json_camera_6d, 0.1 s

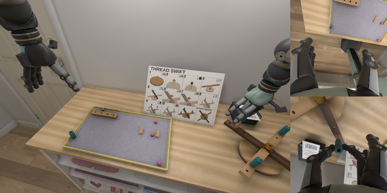R 466 83 594, -4 77 64, -97 11 -20, 16, tips 0 -18 144, 23 77 145, 0 16 146, -23 77 145. L -316 -36 449, 0 77 64, 99 7 -9, 126, tips 0 76 145, 23 -74 147, 0 -74 147, -23 -74 147. Base. Camera 613, 0 -77 -64
{"right": {"position": [0.466, 0.083, 0.594], "rotation": [0.223, 0.628, -0.745, -0.974, 0.113, -0.196], "gripper": 0.016, "thumb": [0.000, -0.018, 0.144], "index": [0.023, 0.077, 0.145], "middle": [0.000, 0.016, 0.146], "ring": [-0.023, 0.077, 0.145]}, "left": {"position": [-0.316, -0.036, 0.449], "rotation": [0.115, -0.631, 0.767, 0.993, 0.073, -0.089], "gripper": 0.126, "thumb": [0.000, 0.076, 0.145], "index": [0.023, -0.074, 0.147], "middle": [0.000, -0.074, 0.147], "ring": [-0.023, -0.074, 0.147]}, "base": [0.000, 0.000, 0.000]}

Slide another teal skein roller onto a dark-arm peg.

{"right": {"position": [0.465, 0.080, 0.592], "rotation": [0.223, 0.628, -0.745, -0.974, 0.113, -0.196], "gripper": 0.001, "thumb": [0.000, -0.006, 0.139], "index": [0.023, 0.077, 0.145], "middle": [0.000, -0.004, 0.137], "ring": [-0.023, 0.078, 0.145]}, "left": {"position": [-0.316, -0.036, 0.449], "rotation": [0.115, -0.630, 0.768, 0.993, 0.073, -0.089], "gripper": 0.126, "thumb": [0.000, 0.076, 0.145], "index": [0.023, -0.074, 0.147], "middle": [0.000, -0.074, 0.147], "ring": [-0.023, -0.074, 0.147]}, "base": [0.000, 0.000, 0.000]}
